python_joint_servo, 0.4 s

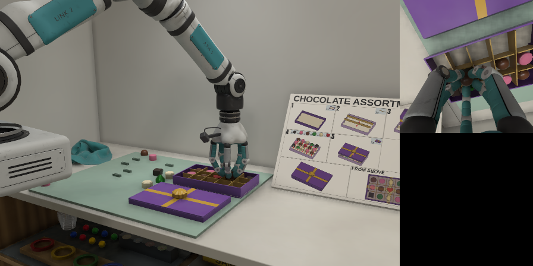R joints 9 50 84 0 46 -37, 667 -94 56, 0 0 -100, 88 47 0, 22, tips 0 -19 146, 19 -6 147, 11 16 146, -11 15 146, -18 -6 147. Torso joints 734. Base. Camera -185 -714 401, 74 64 -21, 65 -76 -1
arm.servo_j([0.156, 0.864, 1.471, 0.003, 0.806, -0.650])
arm.gripper.move(0.022)
arm.move_thumb(0.000, -0.019, 0.146)
arm.move_index(0.019, -0.006, 0.147)
arm.move_middle(0.011, 0.016, 0.146)
arm.move_ring(-0.011, 0.015, 0.146)
arm.move_little(-0.018, -0.006, 0.147)
torso.move(0.734)
base.move(0.000, 0.000, 0.000)

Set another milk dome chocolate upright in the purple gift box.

arm.servo_j([0.156, 0.871, 1.470, 0.003, 0.800, -0.650])
arm.gripper.move(0.007)
arm.move_thumb(0.000, -0.015, 0.144)
arm.move_index(0.010, -0.004, 0.143)
arm.move_middle(0.006, 0.010, 0.142)
arm.move_ring(-0.006, 0.009, 0.142)
arm.move_little(-0.010, -0.003, 0.143)
